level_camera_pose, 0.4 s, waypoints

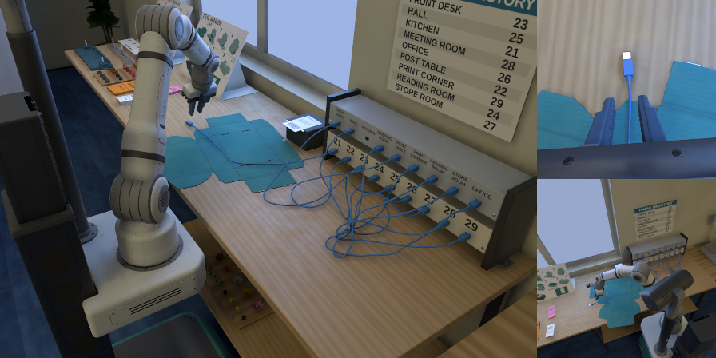R -259 664 1469, -27 91 31, 77 1 64, 25. Base. Camera 745, 0 55 84, 100 0 0
R435666617473591531577501564025 B500500500

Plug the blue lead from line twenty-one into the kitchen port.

R428682627474592530577501564025
